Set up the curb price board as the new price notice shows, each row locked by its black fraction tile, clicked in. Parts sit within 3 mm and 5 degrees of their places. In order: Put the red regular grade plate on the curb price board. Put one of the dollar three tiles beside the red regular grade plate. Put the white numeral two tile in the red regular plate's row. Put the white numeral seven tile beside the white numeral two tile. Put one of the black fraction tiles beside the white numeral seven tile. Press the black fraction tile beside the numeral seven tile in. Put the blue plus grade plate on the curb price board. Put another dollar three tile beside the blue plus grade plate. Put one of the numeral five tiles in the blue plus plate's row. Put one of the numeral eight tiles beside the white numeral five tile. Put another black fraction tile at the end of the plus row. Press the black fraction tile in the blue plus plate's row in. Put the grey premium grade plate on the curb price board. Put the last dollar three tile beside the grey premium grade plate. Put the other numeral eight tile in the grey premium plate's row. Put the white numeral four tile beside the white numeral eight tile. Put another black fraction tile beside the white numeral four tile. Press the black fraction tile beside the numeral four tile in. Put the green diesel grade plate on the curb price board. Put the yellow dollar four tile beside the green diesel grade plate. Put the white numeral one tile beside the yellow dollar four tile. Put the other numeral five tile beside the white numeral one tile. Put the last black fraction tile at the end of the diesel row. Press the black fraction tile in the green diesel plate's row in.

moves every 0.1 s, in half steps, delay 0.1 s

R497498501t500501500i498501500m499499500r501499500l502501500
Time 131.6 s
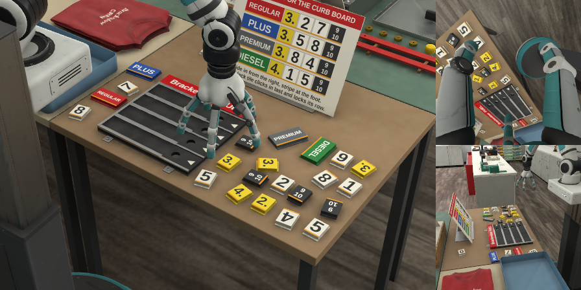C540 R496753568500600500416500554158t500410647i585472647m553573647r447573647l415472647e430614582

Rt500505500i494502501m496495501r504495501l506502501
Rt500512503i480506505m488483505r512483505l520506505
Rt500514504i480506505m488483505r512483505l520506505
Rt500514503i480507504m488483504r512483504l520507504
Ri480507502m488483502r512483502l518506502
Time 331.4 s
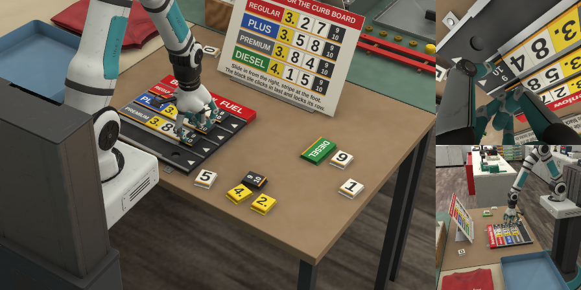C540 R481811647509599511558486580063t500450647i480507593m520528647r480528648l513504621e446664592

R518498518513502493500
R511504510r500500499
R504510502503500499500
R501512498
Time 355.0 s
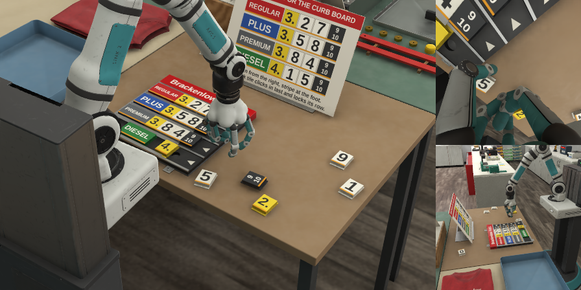C540 R508806617500600499579500439058t500455647i480507593m519527647r481527647l513504621e458664579

R621498462501502498500
R621500462501504498500
R620502463
R619506462500502500500
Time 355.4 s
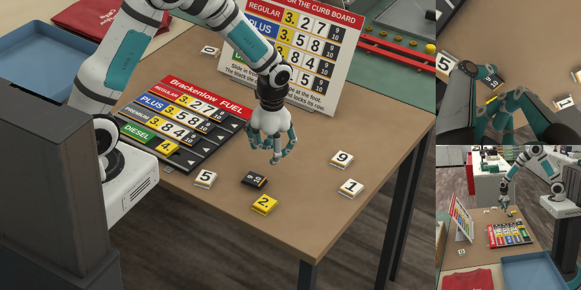C540 R534805609500600500578500437058t500455647i480507593m519527647r481527647l513504621e472671578

R619508462500502500500
R619508462500502500500
R618510464501502498500
R612514466501504498500
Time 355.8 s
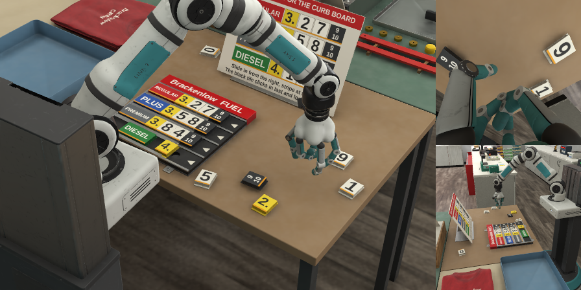C540 R561807601499600500577501436058t500455647i480507593m519527647r481527647l513504621e487683575

R601518467
R576522474
R549522483
R523518494501500498500
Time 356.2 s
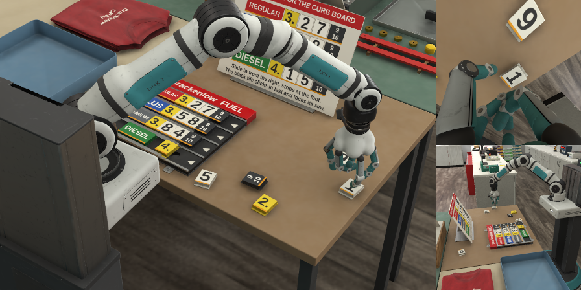C540 R581812595498600501576502435058t500455647i480507593m519527647r481527647l513504621e498696573

R505510498
R498504499
R498500499
hold
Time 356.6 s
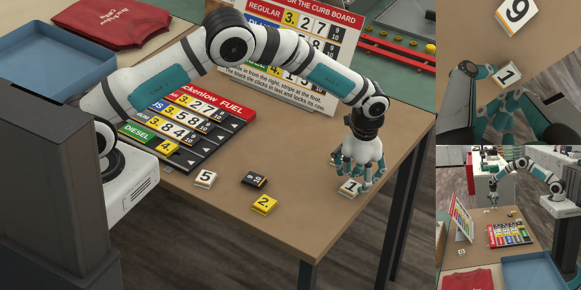C540 R583814594499600501576502435058t500455647i480507593m519527647r481527647l513504621e499698573

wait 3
R496496500
hold
R496496500
hold
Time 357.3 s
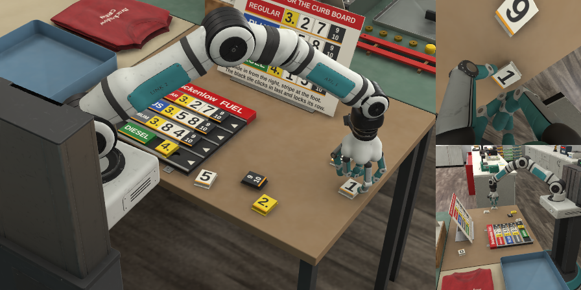C540 R582814594499600501576502435058t500455647i480507593m519527647r481527647l513504621e499698573

hold
hold
R498510499
R498522499
R498526499
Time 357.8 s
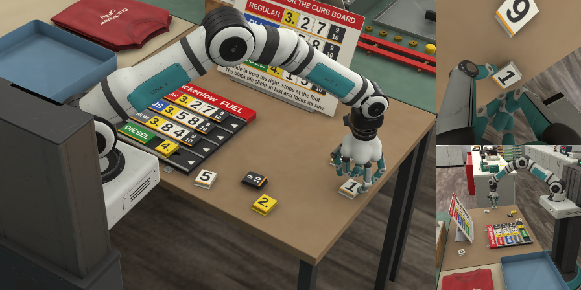C540 R582816594499600501576502435058t500455647i480507593m519527647r481527647l513504621e500699574

R498522499
R497518501
R497510501
R498502499
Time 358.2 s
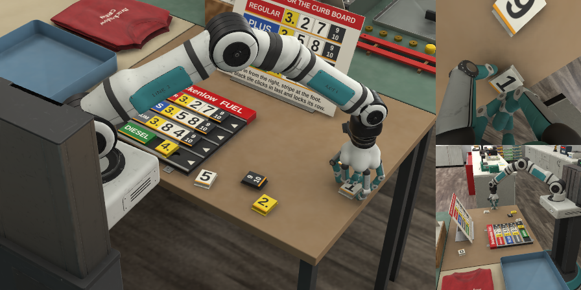C540 R582821594499600501576502435058t500455647i480507593m519527647r481527647l513504621e501701574

hold
hold
hold
Rt500518501m497494500r504495500
hold
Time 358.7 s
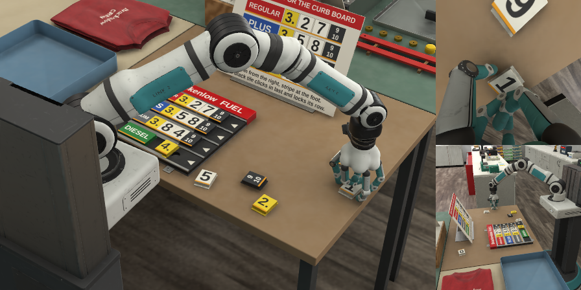C540 R582821594499600501576502435054t500459647i480507593m519526647r481526647l513504621e501701574

Rt500517500
Rt500510499m498498500r502497500
Rt500515496m497496499r503495499
Rt500519492m495493498r504492497
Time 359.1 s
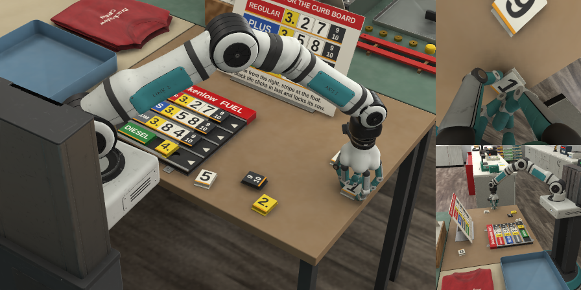C540 R582821594499600501576502435044t500471649i480507593m517525648r483525648l513504621e501701574

Rt500522488m494489496r505488495
Rm494485494r505484493
R498500499500502500500t500521487m494482492r505481492
Rt500521487m496480492r504480492
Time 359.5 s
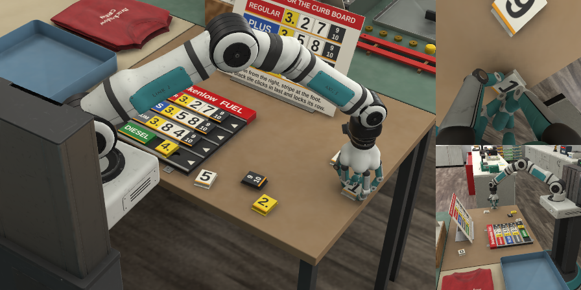C540 R583821594499600501575501434042t500474647i480507593m516526648r484526648l513504621e501701574

hold
hold
R496478500
R496458500
R489444503
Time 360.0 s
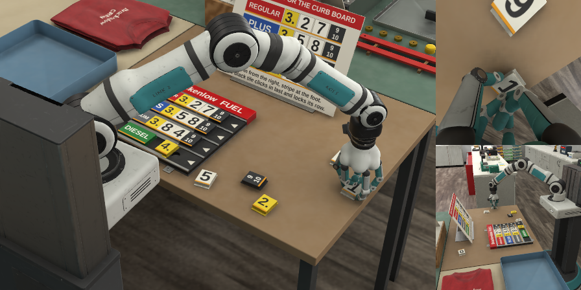C540 R582819594499600501575501434042t500473647i480507593m516525648r483525648l513504621e500699574

R473442504
R444454512500498500500
R416472519501496498500
R394482526
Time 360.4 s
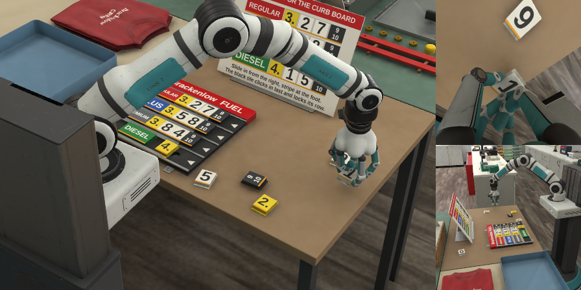C540 R574809596499600501576501435042t500473647i480507593m516525648r483525648l513504621e491687574

R384484528501498498500
R380488528501498498500
R380488528501498498500
R381490526
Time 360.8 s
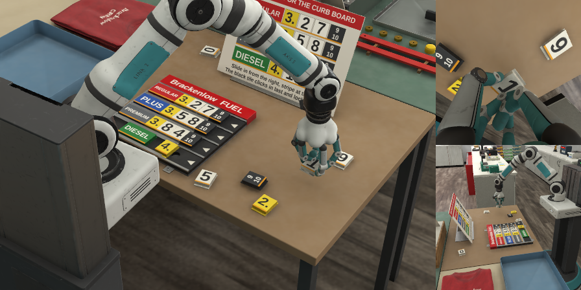C540 R549806602502600502577500436042t500473647i480507593m516525648r483525648l513504621e476673575

R381494526502498501500
R381498526503496499500
R382500527
R382502527500498500500
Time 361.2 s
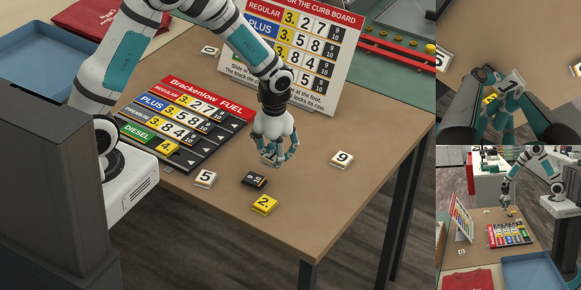C540 R523805609503600503578499438042t500473647i480507593m516525648r483525648l513504621e461664576

R381506526501498498500
R381508526503496499500
R383510525
R389514523502498501500
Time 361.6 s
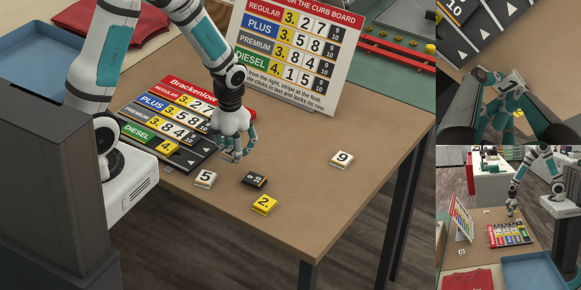C540 R497807615505600503579498439042t500473647i480507593m516525648r483525648l513504621e449660577

R399518522503498499500
R424520517
R449518512
R475514505
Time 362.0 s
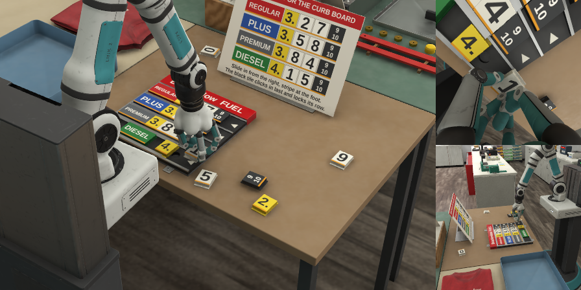C540 R478811619506600504580498440042t500473647i480507593m516525648r483525648l513504621e443659580

R492508503
hold
R501500498500498500500
hold
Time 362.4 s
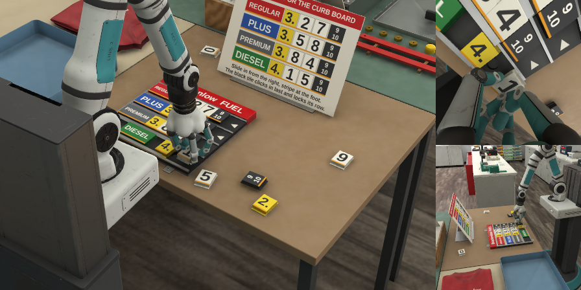C540 R476813620505600505580498440042t500473647i480507593m516525648r483525648l513504621e444660581

R501498498500500500500
hold
R501500498
R502508496
R503514495
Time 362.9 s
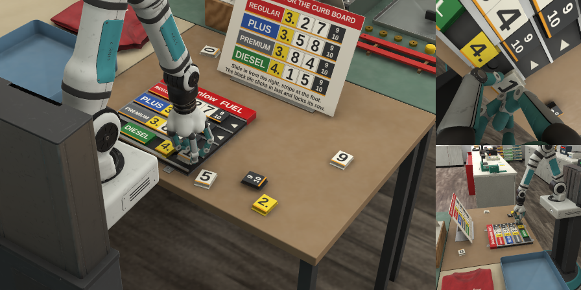C540 R476813620505600504580498440042t500473647i480507593m516525648r483525648l513504621e444660581

R500516496501500498500
R498512499
R495506502
R495504502
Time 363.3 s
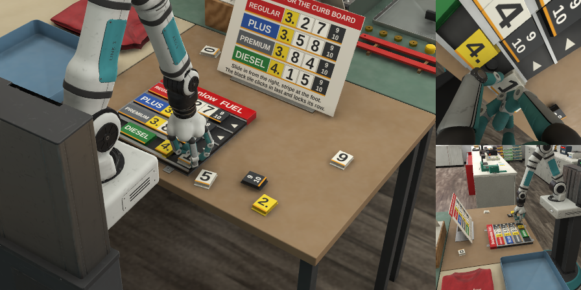C540 R476816620506600505580498440042t500473647i480507593m516525648r483525648l513504621e446661584

R490502502
R487500503499500502500
R485500508495500504500
R481502515492500507500
